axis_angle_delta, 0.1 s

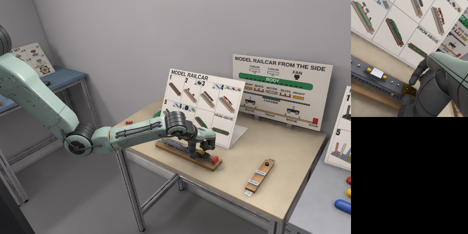R 542 -413 40, 5 -1 -100, 99 -13 5, 16, tips 23 31 129, 24 77 131, 8 54 76, -13 52 68. Base. Camera -129 -928 723, 62 60 -51, 63 -76 -12

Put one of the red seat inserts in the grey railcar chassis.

position: 0.1 0.3 0.6; rotation: 0.02 -0.01 1.00 0.2; gripper: 1.6; thumb: -0.1 0.0 -0.1; index: -0.1 0.4 -0.1; middle: 0.0 -0.1 0.7; ring: 0.0 -0.2 0.6
base: 0.0 0.0 0.0
